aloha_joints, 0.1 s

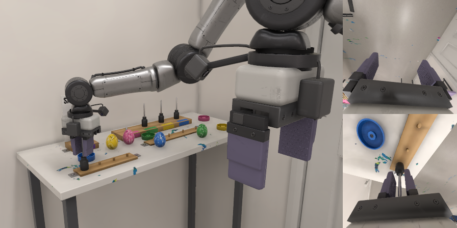R joints 22 15 -1 60 15 -84 -55, 524 -378 70, 0 0 -100, -74 67 0, 23. L joints 38 51 -58 115 -123 92 -18, 422 254 262, 1 0 -100, -96 -29 -1, 94. Torso joints 634. Base. Camera 665 493 396, -43 -87 -25, -90 44 0
[0.666, 0.884, -1.020, 2.015, -2.140, 1.600, -0.309, 1.00, 0.392, 0.266, -0.015, 1.052, 0.254, -1.458, -0.954, 0.25, 0.634, 0.000, 0.000, 0.000]

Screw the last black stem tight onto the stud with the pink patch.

[0.666, 0.884, -1.020, 2.015, -2.139, 1.600, -0.310, 1.00, 0.393, 0.264, -0.017, 1.031, 0.253, -1.436, -0.957, 0.20, 0.634, 0.000, 0.000, 0.000]
